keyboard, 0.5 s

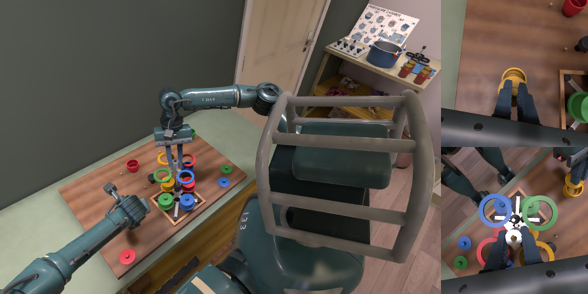R -87 640 553, 9 94 -33, -96 -1 -27, 21. L -227 753 417, -30 86 41, 81 1 58, 10. Base. Camera 849, 7 71 70, 100 -9 0

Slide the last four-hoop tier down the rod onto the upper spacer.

R> d7 f7 s22 x6 L> x10
